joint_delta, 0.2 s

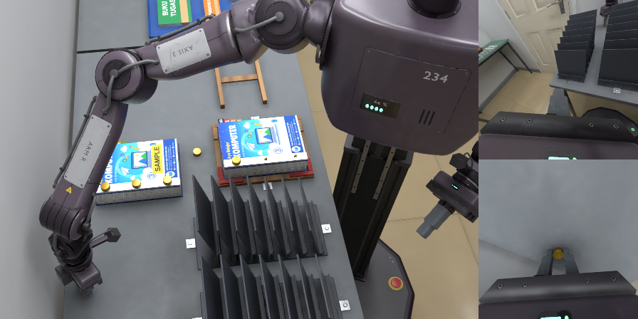R joints 48 62 -86 55 -46 0 114, 434 -552 15, 9 -5 -99, 51 86 0, 20. L joints -52 65 -63 133 54 8 162, 154 124 188, 75 -43 -51, -63 -69 -36, 0. Torso joints 877. Base. Camera 823 -55 1252, -55 -18 -82, -32 95 0

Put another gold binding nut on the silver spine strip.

R506517505524489493504480
